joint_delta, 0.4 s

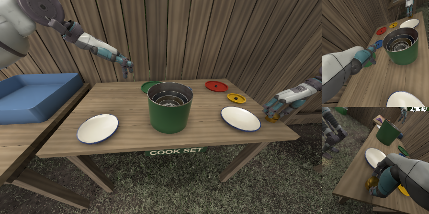R joints -41 99 72 76 132 -85 -91, 641 -635 48, 1 2 -100, 14 99 3, 37, tips 21 23 154, 33 80 155, 9 80 155. L joints 130 56 -72 109 96 -72 4, 723 175 240, 0 1 -100, -64 76 0, 0, tips 73 -128 91, 30 -112 155, 6 -160 147. Torso joints 277. Base. Head -4 39. Camera 264 -6 437, 77 -5 -63, -7 -100 0

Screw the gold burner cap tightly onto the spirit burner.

R485581498424479313248485t503526495i498487496m500489496 L502500502500502498501500t500500500i500500500m500500500 T497 B500500500
